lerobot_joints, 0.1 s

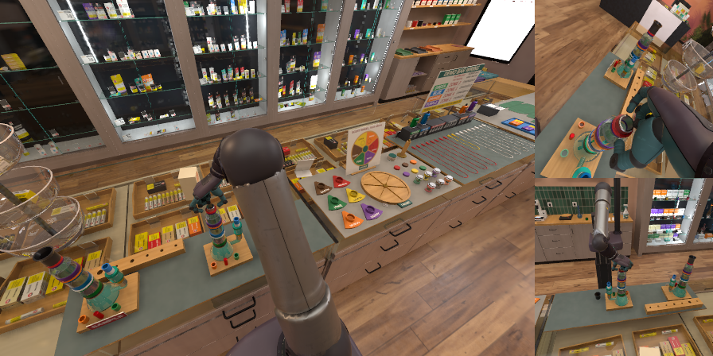R joints -8 37 -14 83 -134 -77 71, 535 103 291, -13 -1 -99, 1 100 -1, 31, tips 16 15 107, 16 78 108, 6 44 68, -10 40 59, -21 39 54. Torso joints 933. Base. Camera 20 120 866, 68 -31 -66, -41 -91 0
{"j1.pos": -8.5, "j2.pos": 37.4, "j3.pos": -14.3, "j4.pos": 82.8, "j5.pos": -133.6, "j6.pos": -76.7, "j7.pos": 71.4, "grip.pos": 32, "thumb_x.pos": 15.5, "thumb_y.pos": 15.2, "thumb_z.pos": 107.3, "index_x.pos": 16.4, "index_y.pos": 78.0, "index_z.pos": 107.8, "middle_x.pos": 6.3, "middle_y.pos": 43.8, "middle_z.pos": 68.4, "ring_x.pos": -9.7, "ring_y.pos": 39.8, "ring_z.pos": 59.2, "little_x.pos": -21.4, "little_y.pos": 39.2, "little_z.pos": 53.5, "t1.pos": 932.6, "forward.pos": 0.0, "left.pos": 0.0, "turn_left.pos": 0.0}

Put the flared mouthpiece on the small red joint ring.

{"j1.pos": -8.5, "j2.pos": 37.2, "j3.pos": -14.4, "j4.pos": 82.5, "j5.pos": -133.7, "j6.pos": -77.1, "j7.pos": 71.7, "grip.pos": 31, "thumb_x.pos": 16.2, "thumb_y.pos": 16.1, "thumb_z.pos": 107.1, "index_x.pos": 16.3, "index_y.pos": 78.6, "index_z.pos": 107.9, "middle_x.pos": 6.3, "middle_y.pos": 43.8, "middle_z.pos": 73.4, "ring_x.pos": -10.1, "ring_y.pos": 39.8, "ring_z.pos": 61.5, "little_x.pos": -21.0, "little_y.pos": 39.6, "little_z.pos": 55.9, "t1.pos": 932.6, "forward.pos": 0.0, "left.pos": 0.2, "turn_left.pos": 0.0}
